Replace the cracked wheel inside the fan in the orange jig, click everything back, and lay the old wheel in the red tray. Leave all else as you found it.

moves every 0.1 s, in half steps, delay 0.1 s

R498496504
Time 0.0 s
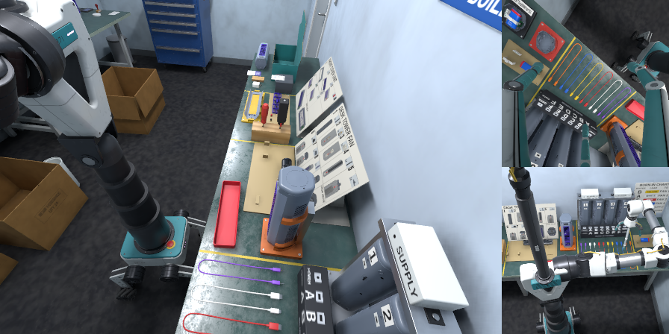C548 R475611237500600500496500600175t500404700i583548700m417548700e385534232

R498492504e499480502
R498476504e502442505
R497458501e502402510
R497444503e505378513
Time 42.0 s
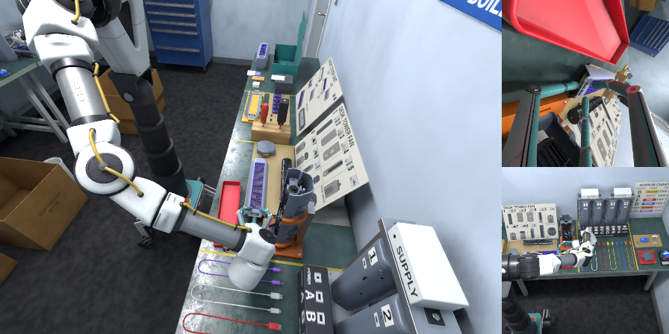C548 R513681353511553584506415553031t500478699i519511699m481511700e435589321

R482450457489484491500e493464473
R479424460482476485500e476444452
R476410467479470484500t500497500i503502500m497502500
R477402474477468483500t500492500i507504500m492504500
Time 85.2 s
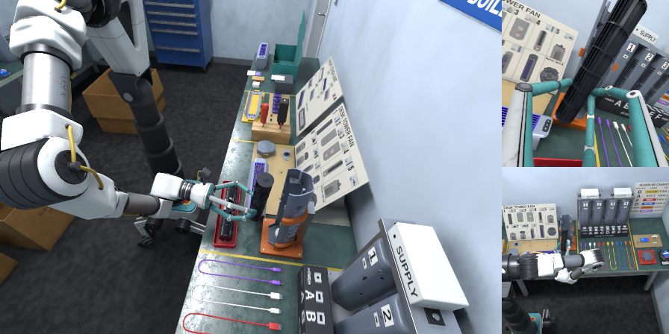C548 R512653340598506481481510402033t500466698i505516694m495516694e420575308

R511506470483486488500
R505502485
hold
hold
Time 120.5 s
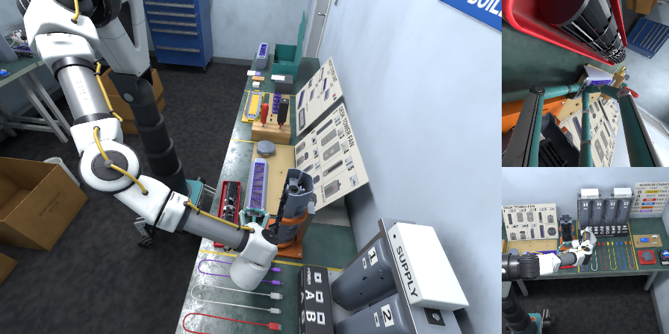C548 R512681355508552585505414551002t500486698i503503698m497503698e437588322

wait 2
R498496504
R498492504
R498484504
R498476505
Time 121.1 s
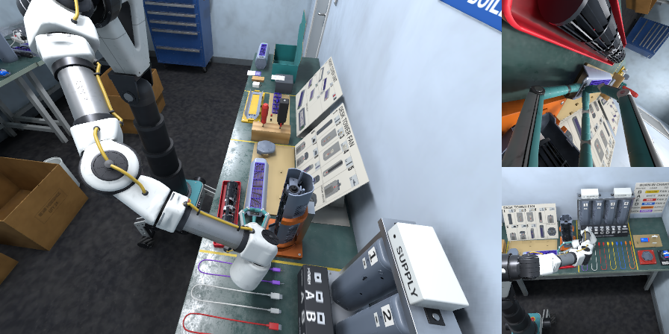C548 R513680355508551585505414551002t500486698i503503698m497503698e437588322

R498466505498500499500
R498458508500500500500
R498448510
R500438515502500501500
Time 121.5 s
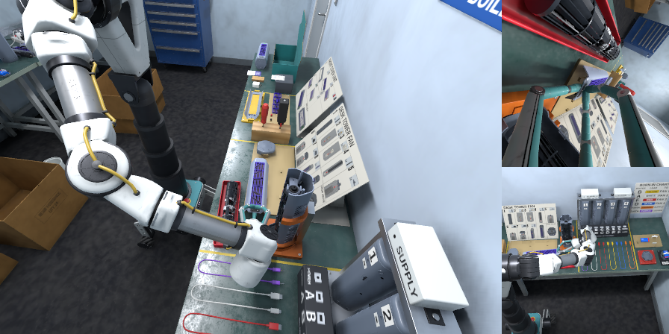C548 R513675356509551586505414551001t500487698i503503698m497503698e434586319

R499426522
R500416529e474458466
R501404540e471450463
R503394552e471444463
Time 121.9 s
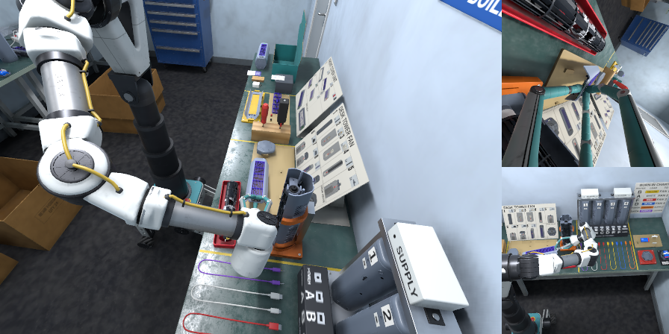C548 R513663359508550586505413550000t500490696i503503698m497503698e429580314

R504388568491498500500t500541479
R504386579484498501500
R506392588475500502500t500539480
R506400593469500501500
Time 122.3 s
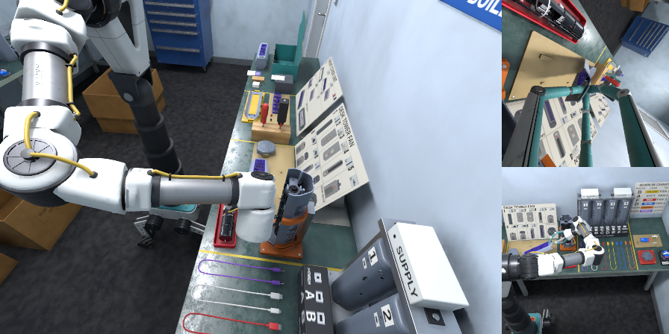C548 R514645369508555583505416554000t500492695i503503698m497503698e424570307

R505412595462500502500
R505420595459500503500
R506428597456500504500
R507432600454500503500
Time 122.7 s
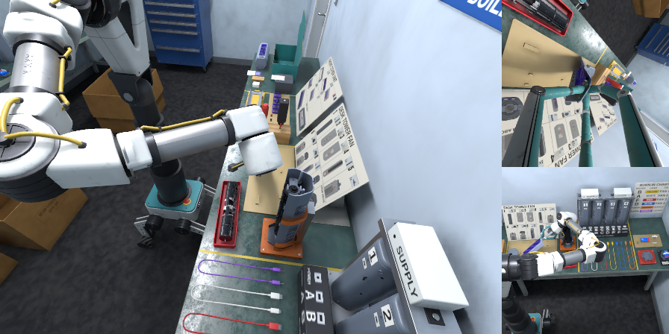C548 R515632384506571570507430571000t500492695i503503698m497503698e424562304

R508438603452500504500e585492530
R509442605452500504500e604494543
R508448607452500504500e616494555
R508454607453500503500e627494573
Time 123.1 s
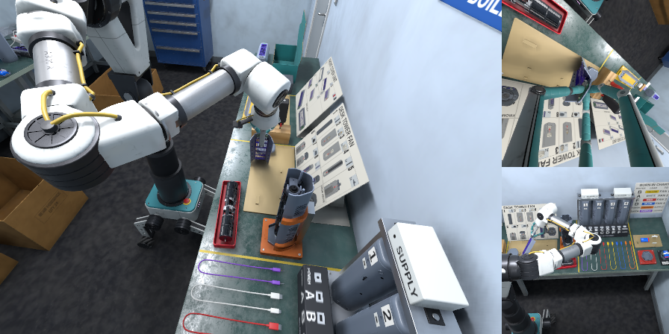C548 R516624399504587548508451587000t500492695i503503698m497503698e437561309

R507462609453502503500e632488587
R507466609453502503500e635486604
R506474606454500503500e628482614
R507478600457500502500
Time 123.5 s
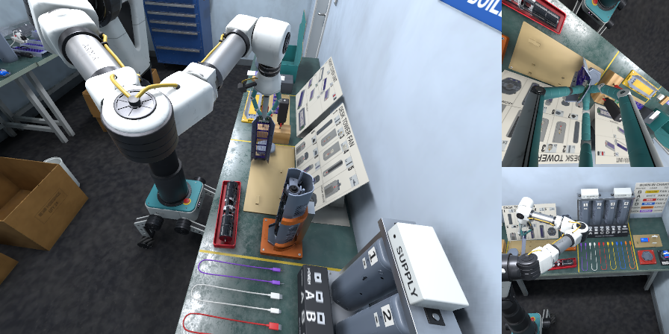C548 R518618415502597524509476597000t500492695i503503698m498503698e459560323

R504478583462500502500
R503472561469500501500
R497460521479498502500
R493450481488494501500
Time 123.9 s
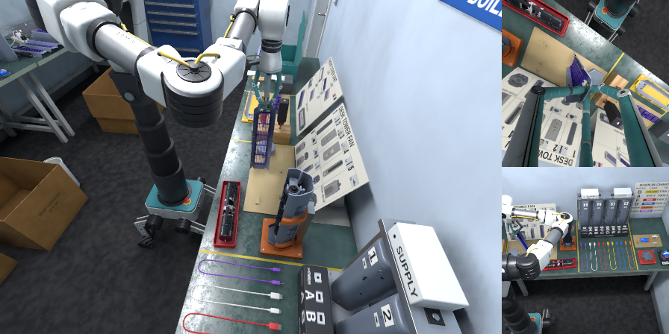C548 R519616426501600505509495599000t500493694i503503699m498504698e477556342

R490454449496484500500t500536482i447468458
R487464432500474500500
R485478423500464500500
R484484420500458500500
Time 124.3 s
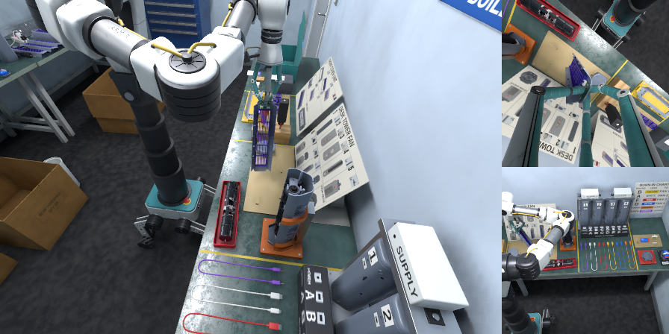C548 R518608418500600500500500600000t500493694i504503699m498504698e477551339

R482488419500454500500
R484490420500454500500
R483492417497454501500
R485492418497454501500
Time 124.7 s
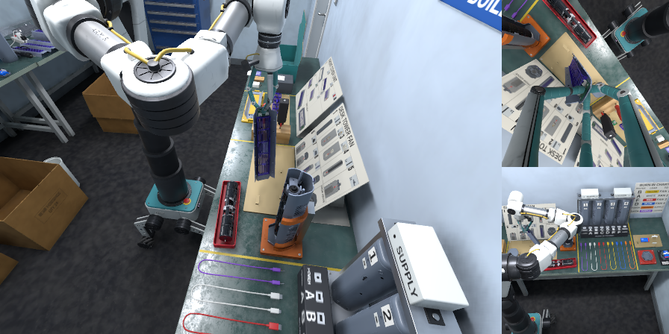C548 R515607404500600501474499597000t500493694i504503699m498504698e468550328

R483492417497452501500
R482492419500452500500
R482492419500452500500
R483492417500454500500
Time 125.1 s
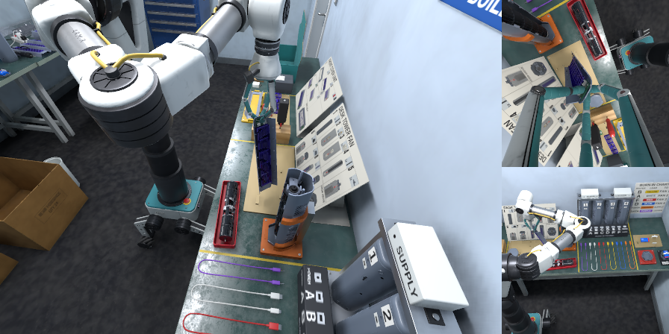C548 R513606390500600500449500586000t500493694i504503699m498504698e459548319

R485490418498454499500e436480453
R485490418498454499500e433480454
R484490420498452499500
R482492419500452500500
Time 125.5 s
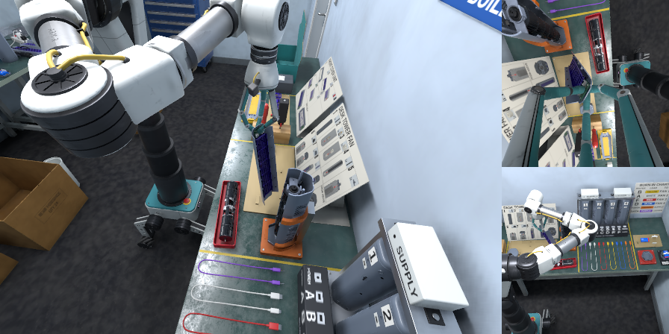C548 R510605376500600500428500569000t500493694i504503699m498504698e448546312

R483490417500452500500
R483492417500454500500
R483492417498454499500
R483494417498456499500
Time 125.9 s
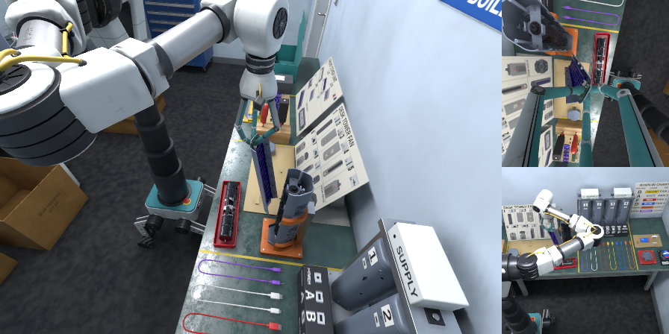C548 R508604362500600501412500547000t500493694i504503699m498504698e438544306

R485496418498458499500
R485498418500460500500
R486502421500464500500
R486504425498470499500
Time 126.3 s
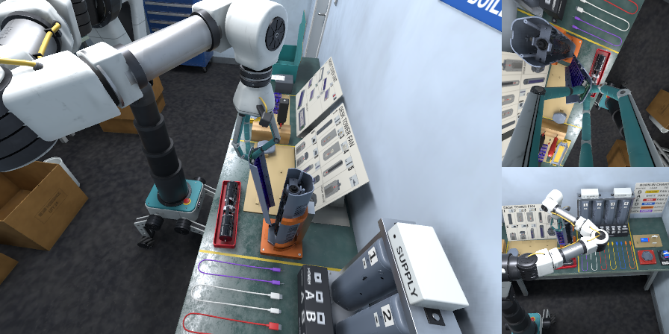C548 R505604348500600501403500525000t500493694i504503699m498504698e428543302

R488502440498476499500
R490500458498484499500
R495500478
hold
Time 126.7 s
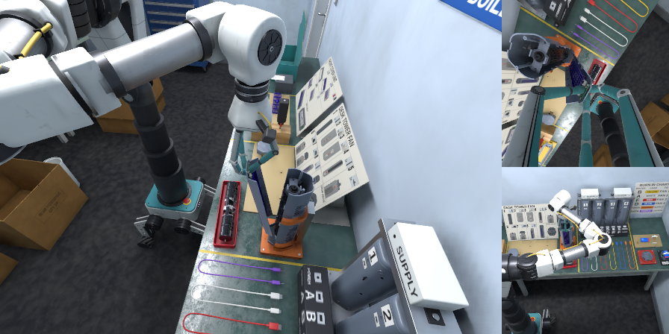C548 R504605338500600500401500512000t500493694i504503699m498504698e421542300

R498498499
hold
hold
R504500502501500503500
R514504502501502507500
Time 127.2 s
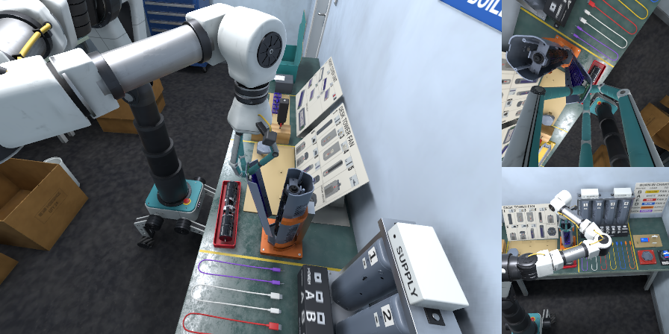C548 R503605337500600500401500511000t500493694i504503699m498504698e420542300

R532514502501504516500
R548522502501506522500
R559526501501508527500e598512536
R562526500502508525500e600512541
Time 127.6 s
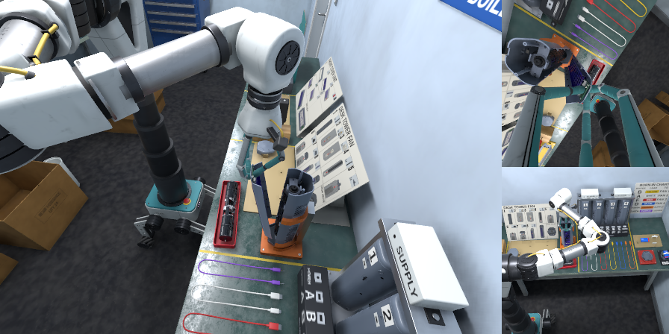C548 R507607336493600501401493513000t500493694i504503699m498504698e428544302

R557520500502506521500
R548516500500504513500
R538510500498502508500
R531506499
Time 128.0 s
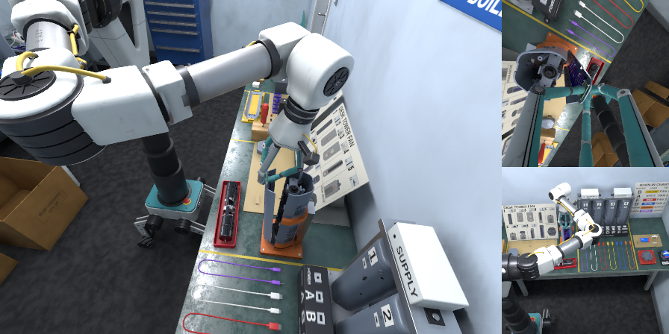C548 R516611336480598503403480516000t500493694i504503699m498504698e443546308

R524502500498500504500
R520500500
R513498501
R508498502500500500500
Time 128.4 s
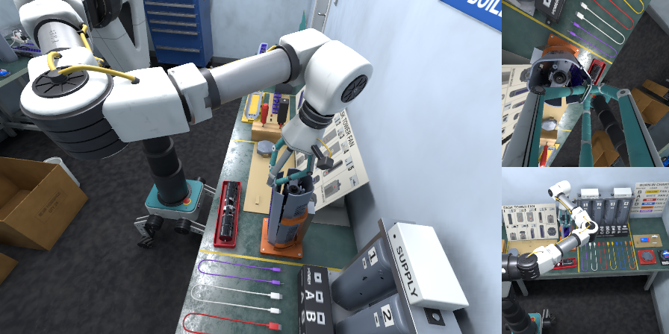C548 R521613335476597503404476517000t500494694i504503699m498504698e449547312

hold
Rt500528487i458475471m540475472
R498498504500500500500t500510497i484491493m515491493
Rt500499500i501500500m499500500
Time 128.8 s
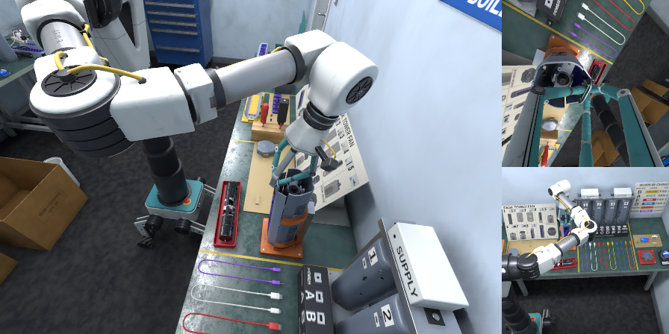C548 R522613335476597503404476517000t500493694i504503699m498504698e450547313

Rt500499500i501500500m499500500
Rt500498500i501500500m499500500
Rt500498500i501500499m499500499
Rt500497500i502501499m497501499
Rt500497500
